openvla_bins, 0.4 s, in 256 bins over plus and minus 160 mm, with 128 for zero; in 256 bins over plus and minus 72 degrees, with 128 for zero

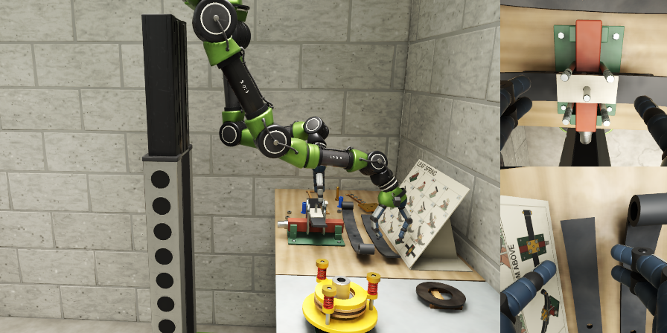R 454 216 1304, -5 100 5, -100 -5 6, 54, tips 0 -36 146, 12 35 147, -12 35 147. L 252 98 1447, 9 96 26, -13 27 -95, 102, tips 0 60 146, 12 -59 147, -12 -59 147. Base. Camera 1435, 1 -97 -23

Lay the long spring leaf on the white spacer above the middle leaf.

128 128 128 128 128 128 108 128 128 128 128 128 128 128 128 128 176 118 137 142 185 94 134 128 116 128 128 141 128 128 142 128 128 128 128
